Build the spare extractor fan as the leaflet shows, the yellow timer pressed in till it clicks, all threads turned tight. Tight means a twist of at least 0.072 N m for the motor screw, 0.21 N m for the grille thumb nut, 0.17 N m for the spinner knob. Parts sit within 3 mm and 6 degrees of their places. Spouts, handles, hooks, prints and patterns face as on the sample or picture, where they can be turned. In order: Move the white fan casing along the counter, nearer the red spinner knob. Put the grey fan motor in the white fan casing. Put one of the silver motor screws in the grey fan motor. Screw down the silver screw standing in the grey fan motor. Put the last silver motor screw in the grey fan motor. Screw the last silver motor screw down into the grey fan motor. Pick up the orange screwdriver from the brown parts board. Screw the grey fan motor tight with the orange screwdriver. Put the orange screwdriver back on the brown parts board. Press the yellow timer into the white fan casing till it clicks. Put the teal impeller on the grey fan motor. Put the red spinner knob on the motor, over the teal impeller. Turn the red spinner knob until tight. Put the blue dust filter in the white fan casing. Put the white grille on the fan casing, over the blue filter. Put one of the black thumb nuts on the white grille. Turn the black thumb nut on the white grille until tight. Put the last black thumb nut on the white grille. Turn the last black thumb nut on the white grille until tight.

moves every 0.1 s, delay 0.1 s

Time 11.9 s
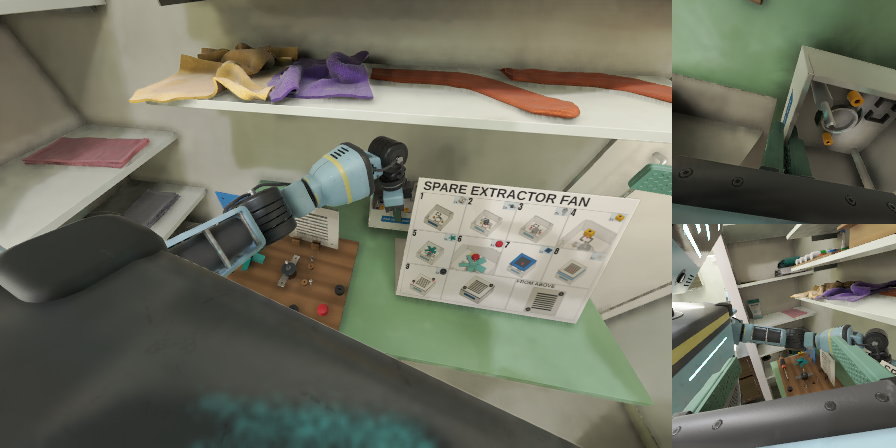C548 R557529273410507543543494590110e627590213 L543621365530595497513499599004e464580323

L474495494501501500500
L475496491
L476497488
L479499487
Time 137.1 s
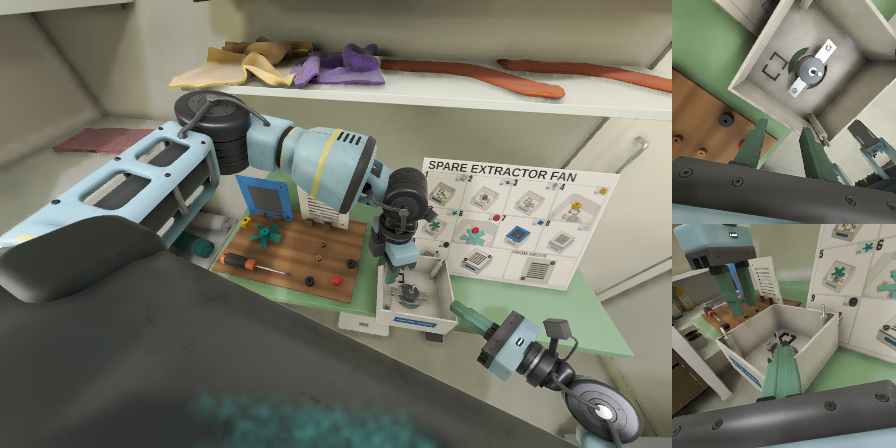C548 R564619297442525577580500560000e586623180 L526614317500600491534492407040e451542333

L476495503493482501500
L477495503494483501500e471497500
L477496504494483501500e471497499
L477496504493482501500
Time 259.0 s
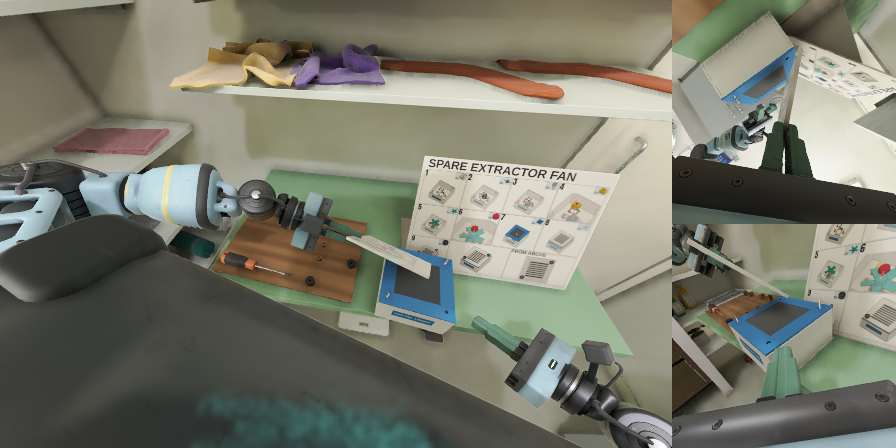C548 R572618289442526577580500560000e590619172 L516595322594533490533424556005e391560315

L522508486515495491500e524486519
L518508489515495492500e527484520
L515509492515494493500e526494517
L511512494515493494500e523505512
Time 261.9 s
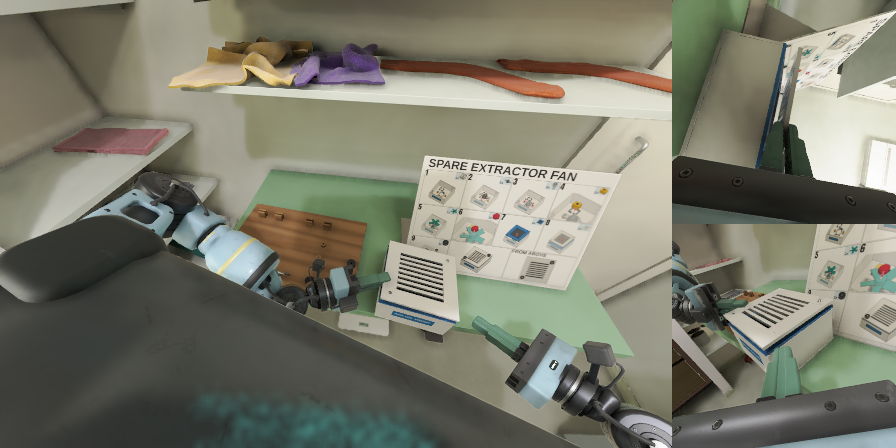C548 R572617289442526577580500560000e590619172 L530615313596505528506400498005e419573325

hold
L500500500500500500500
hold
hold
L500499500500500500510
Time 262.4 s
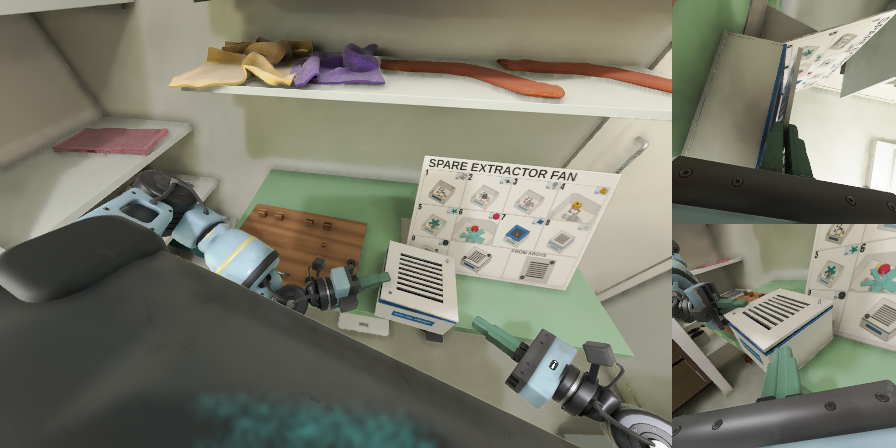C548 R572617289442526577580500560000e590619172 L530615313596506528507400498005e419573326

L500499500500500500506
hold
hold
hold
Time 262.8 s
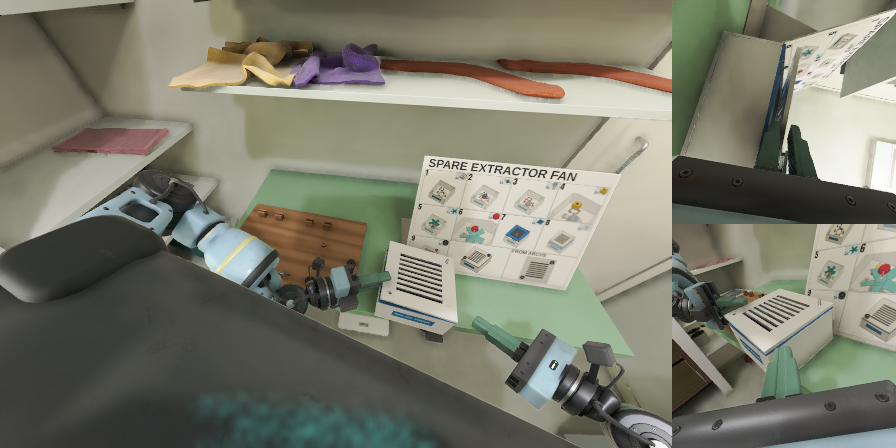C548 R572617289442526577580500560000e590619172 L530615313596506529507400498011e419573326

hold
L499500500
L497500499
L492500498
L488500497
L485500496
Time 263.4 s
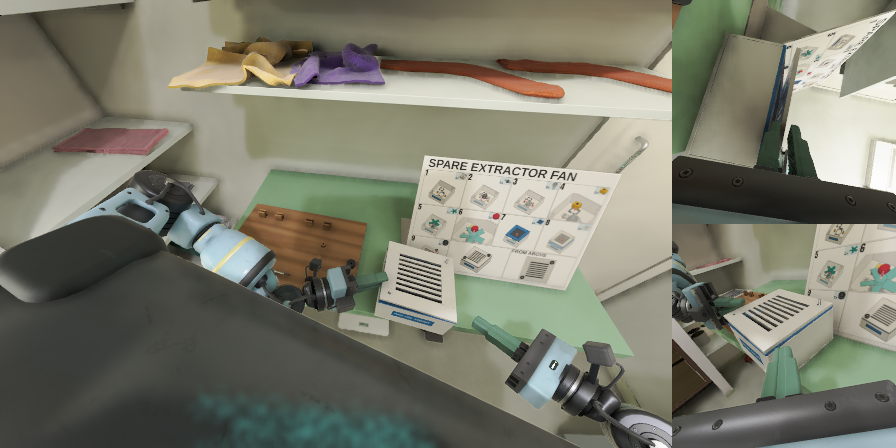C548 R572617289442526577580500560000e589619172 L526615312596506529507400498011e416573325

L485500497499499501500
L487500500495497501500
L491502504491495502500
L494503508488492503500
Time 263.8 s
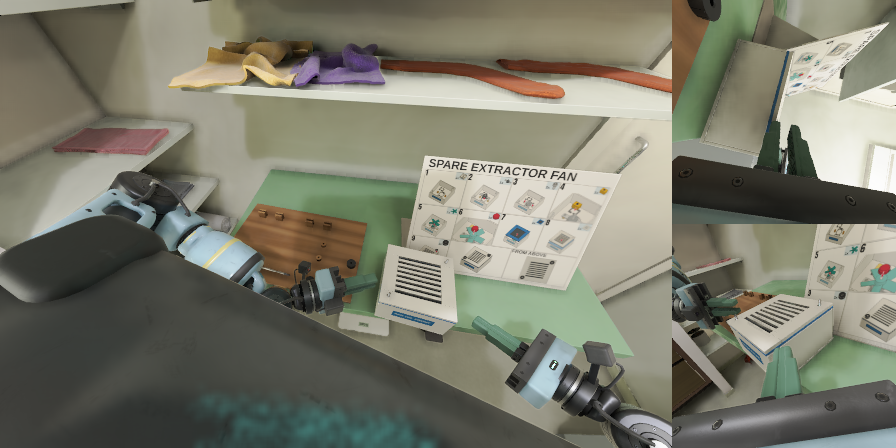C548 R572617289442526577580500560000e590619172 L521615313594512533509401508011e410572323

L496503510486491504500e500494502
L496504510485491504529e501493503
L496505510484491504500e501494502
L495505510484490504500e501494502
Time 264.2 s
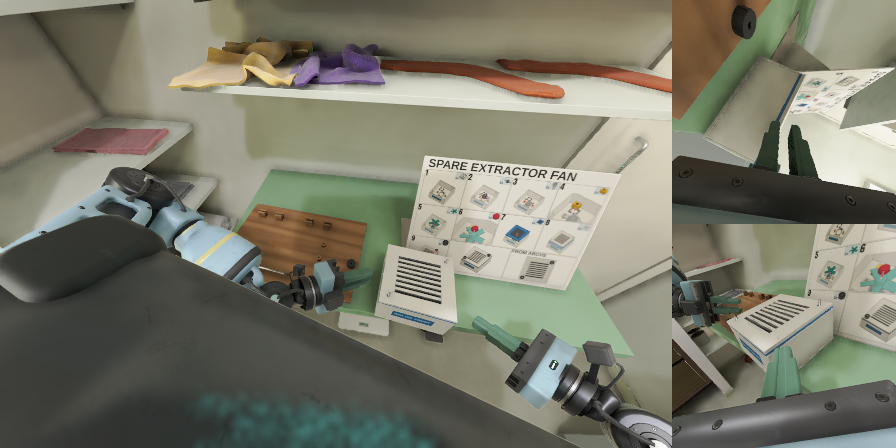C548 R572617289442526577580500560000e589619172 L520617316588524541512405530027e410569324

L495504510485490504500
L495504509485491504500
L496504509485491504500
L495504509485490504500
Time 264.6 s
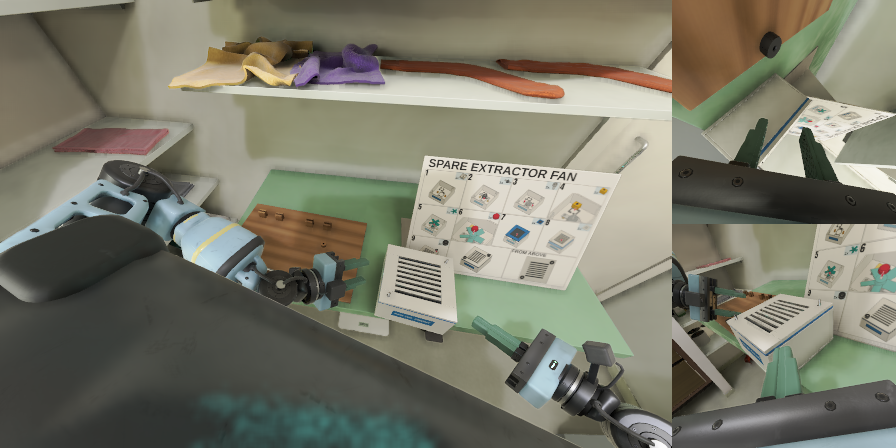C548 R572617289442526577580500560000e590619172 L518619321580538546510416553040e411566325

L495504508485490505500
L495504509485491505500
L495504508484491504500
L495504508484490504500
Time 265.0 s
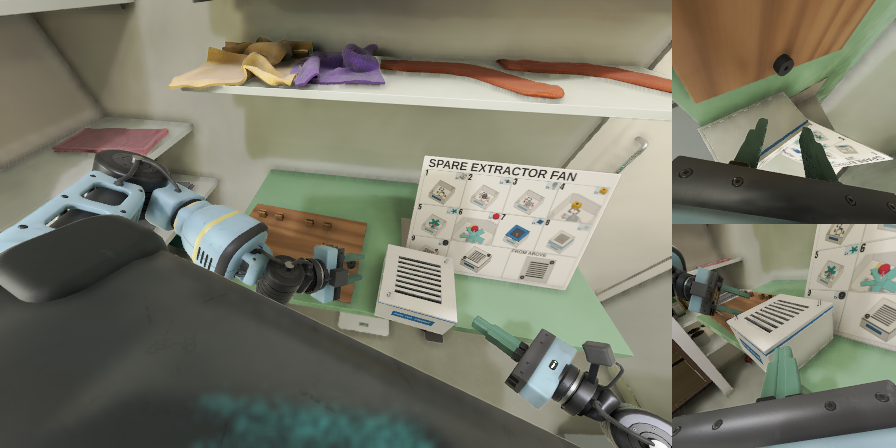C548 R572617289442526577580500560000e590619172 L515621325569556546505434575040e411561326

L495504508485490504500
L495505508485491504500
L495504507485491504500
L495503507485490504500
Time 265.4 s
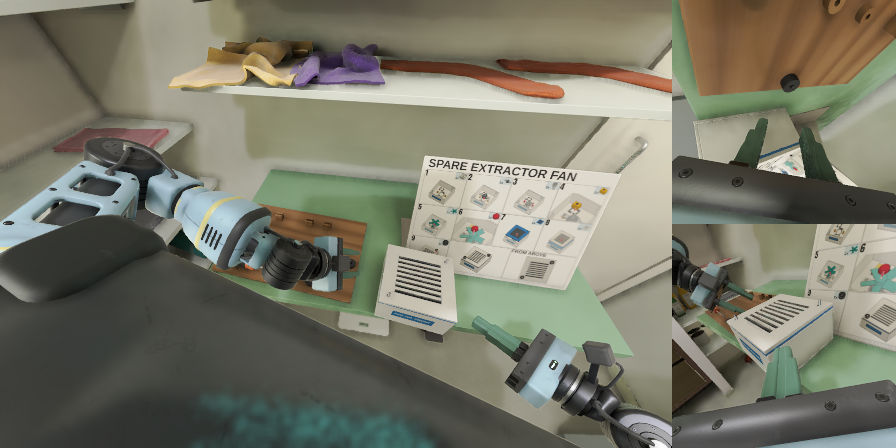C548 R572617289442526577580500560000e590619172 L513622328561568541497450587040e412556327

L496504507485490505500
L496504507484491505500
L495503507484491504500
L494503507485490504500
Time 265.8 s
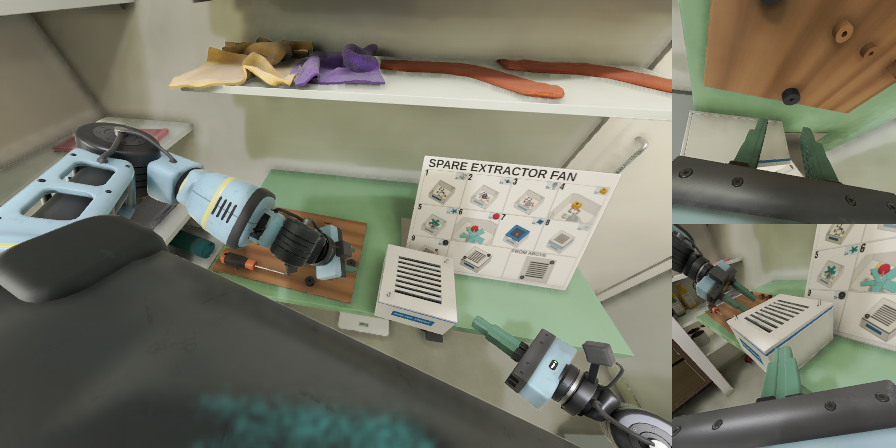C548 R572617289442526577580500560000e589619172 L511624332550581530484474595040e414551328

L494504506485490504500
L495503506485491504500
L496503506485491504500
L497502504488493503500
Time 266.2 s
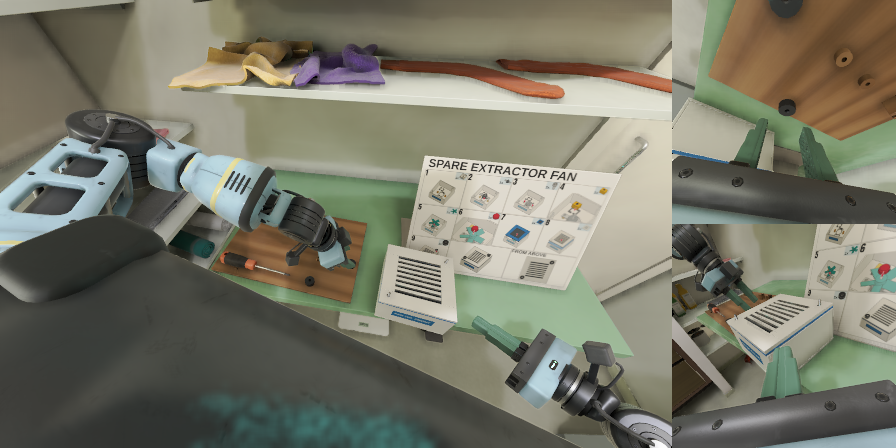C548 R572617289442526577580500560000e590619172 L509625334543588519473493596040e415547329

L497502502492495502500
L498501501495497502500
L500500501498499501500
hold
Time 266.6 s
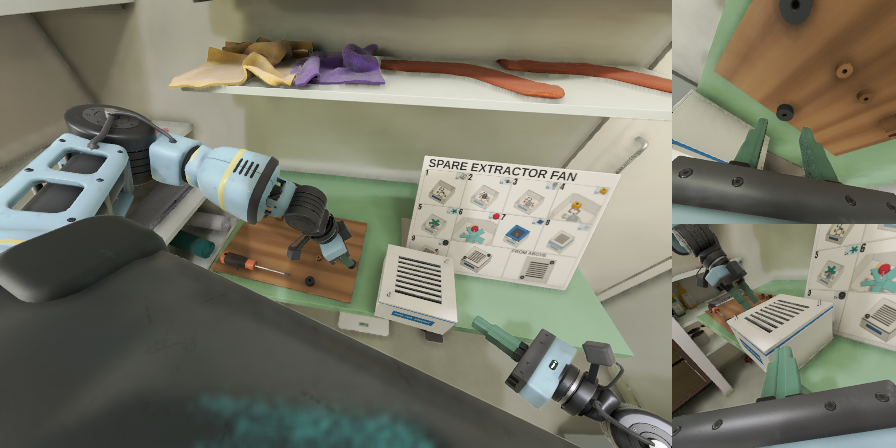C548 R572617289442526577580500560000e589619172 L508625335540591513468500595040e416546329

hold
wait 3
L499501499
hold
hold
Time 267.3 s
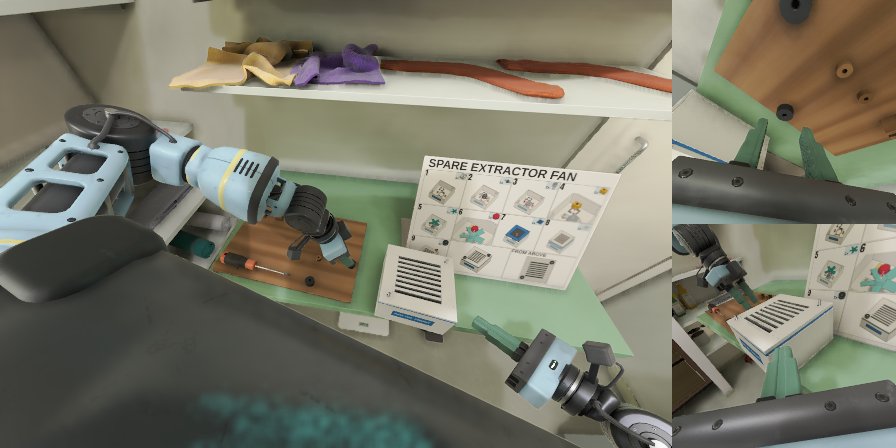C548 R572617289442526577580500560000e590619172 L508626335540591513468500595040e416546329

hold
L501503501
L503508501
L505513501
L506516502e511506503
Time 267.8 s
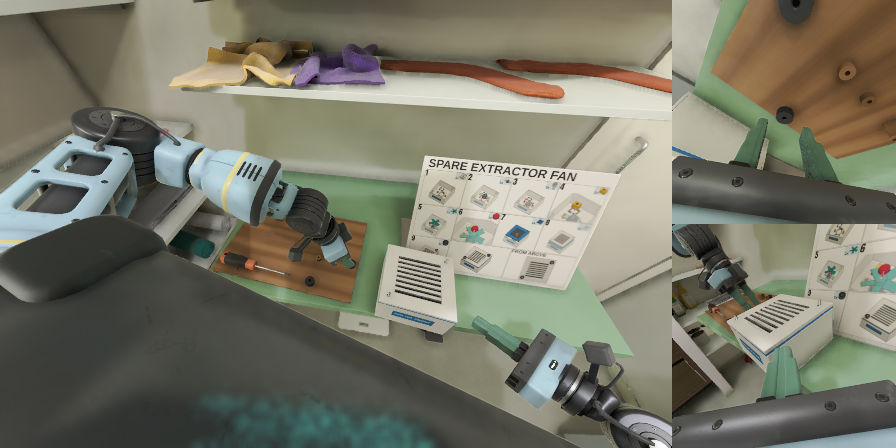C548 R572617289442526577580500560000e590619172 L509629335540591513468500595040e418548330

L506516502
L505513502
L503509501
L501506500
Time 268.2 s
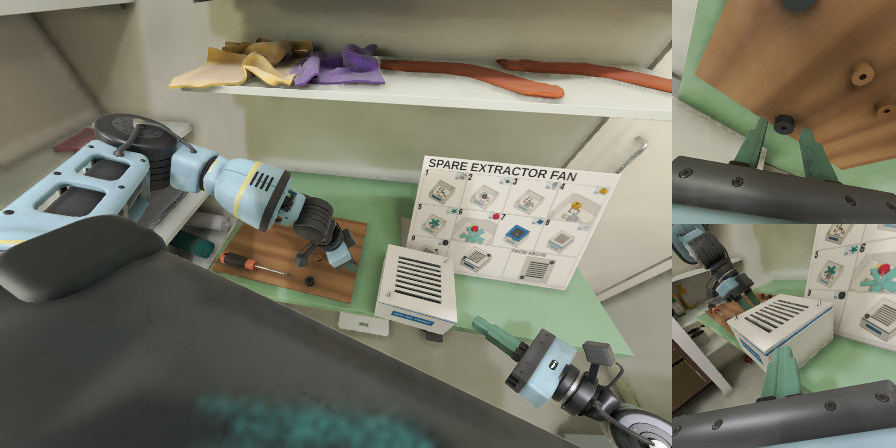C548 R572617289442526577580500560000e590619172 L511635336540591513468500595040e422551331

hold
hold
L500500501500500500460
hold
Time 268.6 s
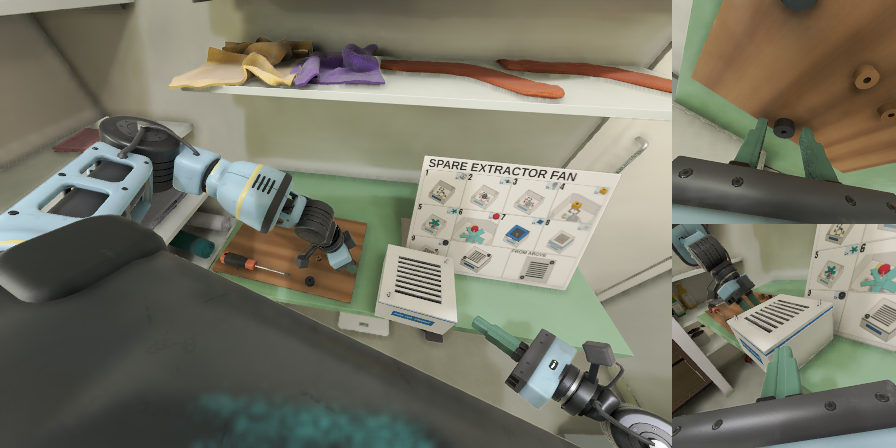C548 R572617289442526577580500560000e590619172 L511635336540591513468500595040e422551331

L500500500
hold
hold
hold
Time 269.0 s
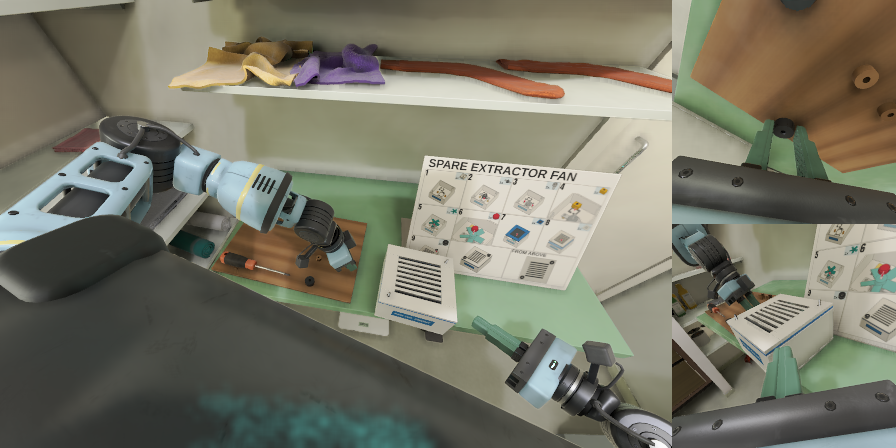C548 R572617289442526577580500560000e590619172 L511635336540591513468500595023e422551331

hold
hold
R492493510497503498500e498504509 L500494500
R483485519494507496500e497508520 L501487500
R480482522494509496500 L503477500
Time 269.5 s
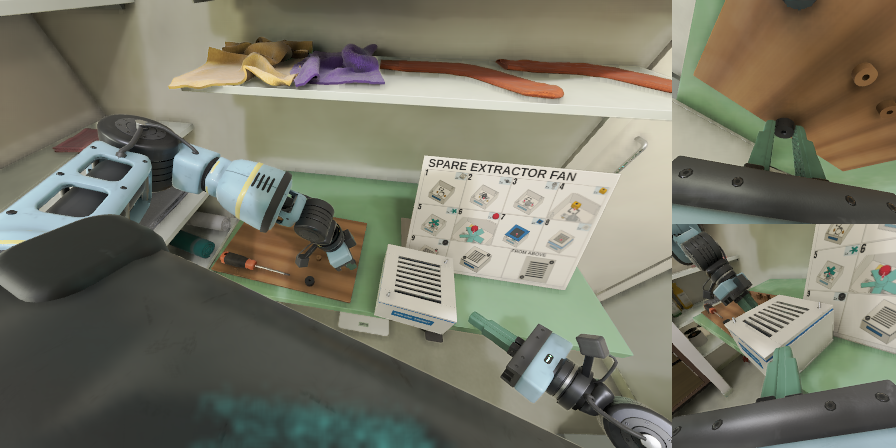C548 R568614293447531579583500556000e589621177 L512632336540591514468500595022e421549331

R483484520494508497500 L508471499
R490489513496505498500 L521465497
L532466494
L540469492
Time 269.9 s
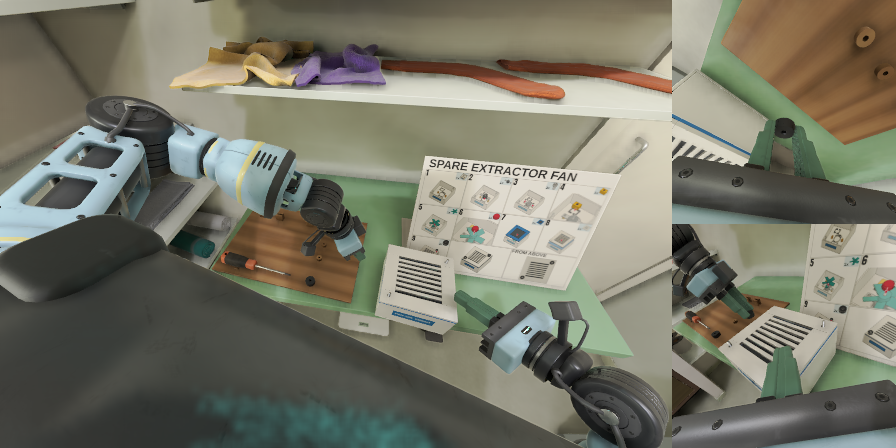C548 R564610299454538581587500549000e587624185 L520618335540591513468500595022e427542332

L544472492
L546476492
L548480492e547489499
L551486491e549492496
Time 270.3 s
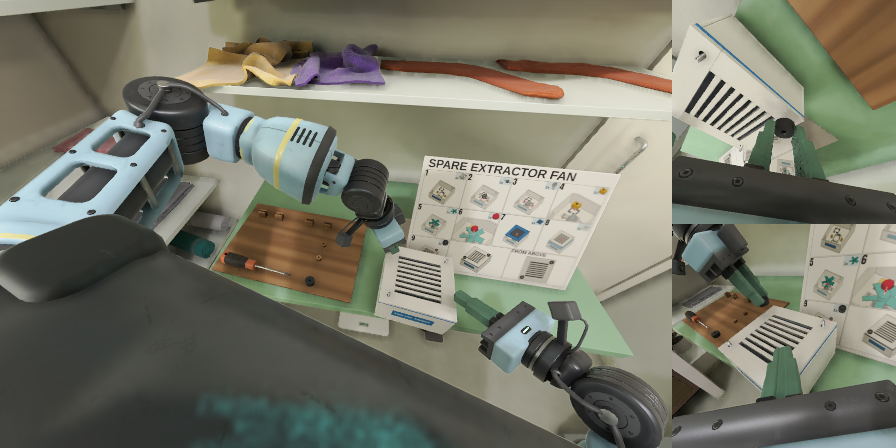C548 R564610299454538581587500549000e587623185 L543607331540591513468500595022e446537333

L551493490e550498494
L548503487
L541509485
L525506490
